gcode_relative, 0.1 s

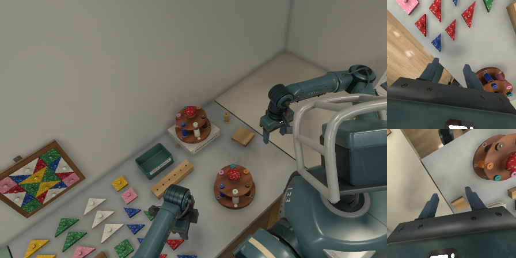R 359 -191 207, 0 0 -100, 21 98 0, 64. L 330 262 161, 0 1 -100, 63 -78 -1, 60. Base. Camera -31 387 1089, 55 -33 -77, -63 -77 -12

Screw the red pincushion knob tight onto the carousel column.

M2
